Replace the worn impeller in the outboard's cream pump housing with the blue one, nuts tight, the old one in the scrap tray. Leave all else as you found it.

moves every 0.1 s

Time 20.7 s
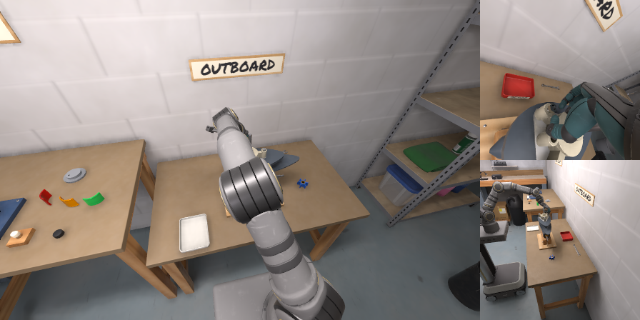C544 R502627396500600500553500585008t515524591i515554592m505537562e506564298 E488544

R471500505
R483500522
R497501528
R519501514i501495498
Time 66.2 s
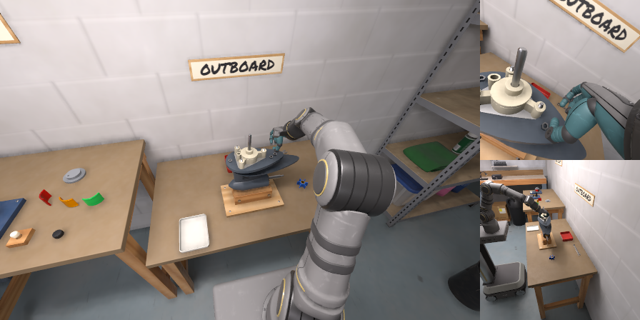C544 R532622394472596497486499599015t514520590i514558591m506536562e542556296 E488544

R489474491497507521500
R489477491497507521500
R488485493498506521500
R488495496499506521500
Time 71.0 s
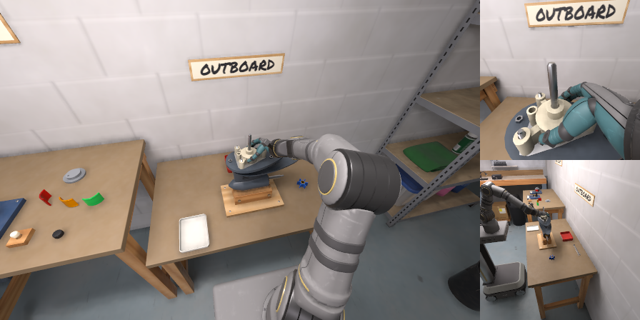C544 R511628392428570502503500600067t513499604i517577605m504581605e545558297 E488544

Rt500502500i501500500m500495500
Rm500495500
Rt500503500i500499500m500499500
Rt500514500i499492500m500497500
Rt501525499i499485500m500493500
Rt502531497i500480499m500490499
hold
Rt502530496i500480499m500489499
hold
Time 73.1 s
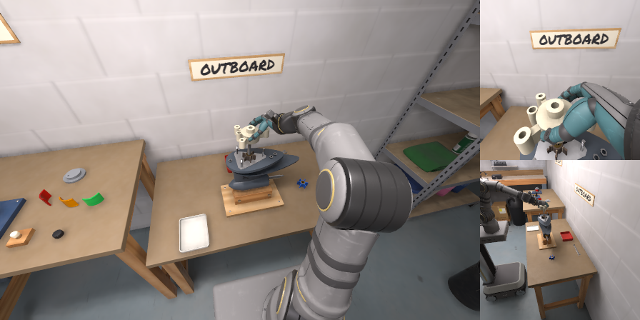C544 R511601391428570503503499600061t513503604i518576605m504577605e540553288 E488544

R500461500
R500470500
R500481500
hold
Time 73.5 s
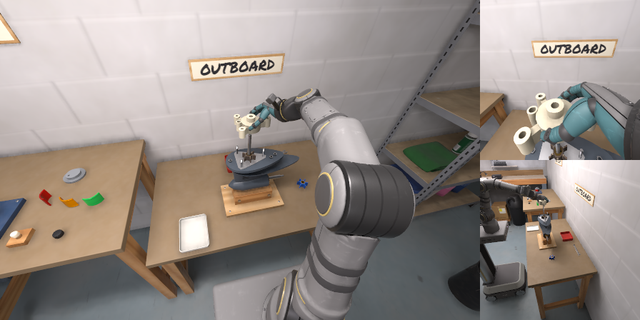C544 R511591391428570502503500600061t513503604i518576605m504577605e539552286 E488544

hold
hold
R501499501
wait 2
R506501495
R514504489500499501500
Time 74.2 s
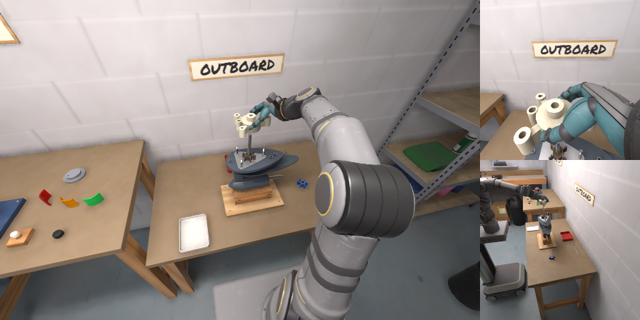C544 R511591391428570502503500600061t513503604i518576605m504577605e539552286 E488544

R527507479
R537511471500498501500
R543518468
R544526470499498501500
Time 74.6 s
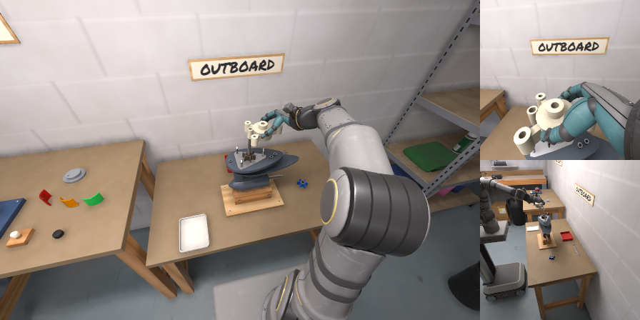C544 R522595382428569502501499600061t513503604i518576605m504577605e539551281 E488544

R541536476
R538544481499499500500
R537550485
R536552486
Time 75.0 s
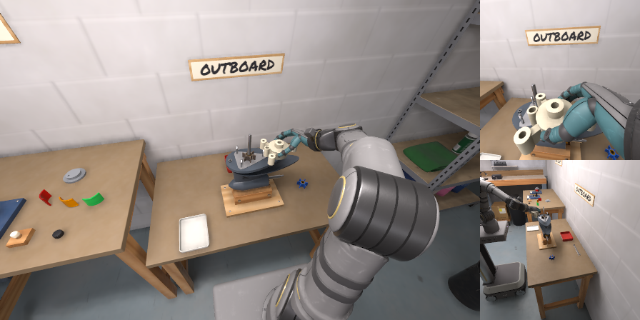C544 R536609375427569500500500600061t513503604i518576605m504577605e542552282 E488544

R536552486
R536552486
R535552486500499500500
R535552488
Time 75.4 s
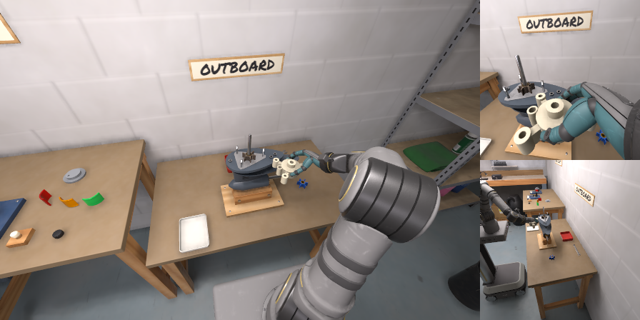C544 R549627370427568500500500600061t513503604i518576605m504577605e550555289 E488544

R534553492
R532555497
R530556501
R529556504
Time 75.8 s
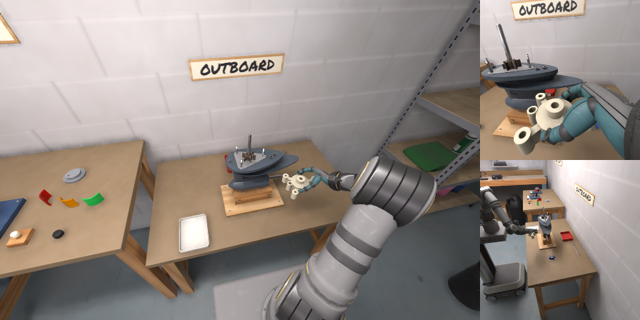C544 R560647368427568500499500600061t513503604i518576605m504577605e561563298 E488544

R528555506500501500500
R528555507500502500500
R527554507
R526553506500502500500
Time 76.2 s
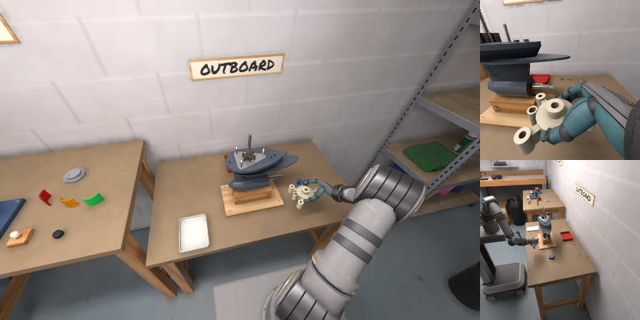C544 R570666370427568500500500600061t513503604i518576605m504577605e572577306 E488544

R524551505500502500500
R521548505
R514544504500502499500
R507539502
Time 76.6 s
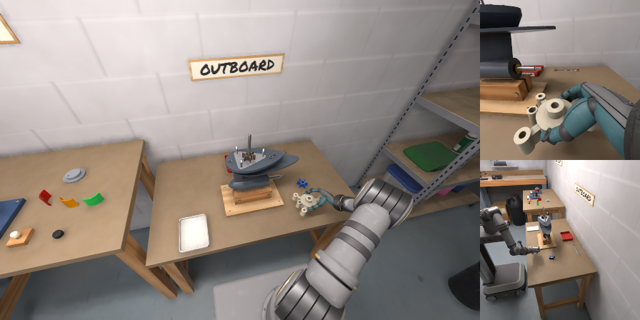C544 R577685372426568502502500600061t513503604i518576605m504577605e580596311 E488544

R502532501
R500525500
R500518500500500500500
R500513500
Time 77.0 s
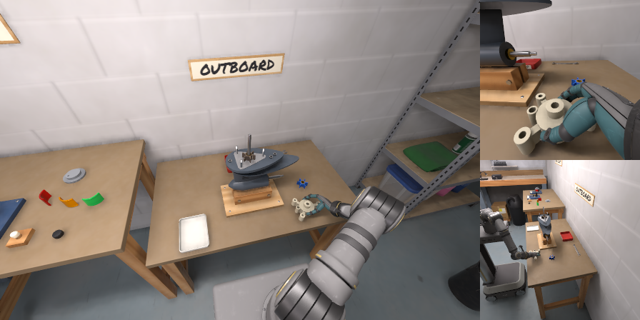C544 R578693372427568502503500600061t513503604i518576605m504577605e581601312 E488544

R500509500
R500506500
hold
hold
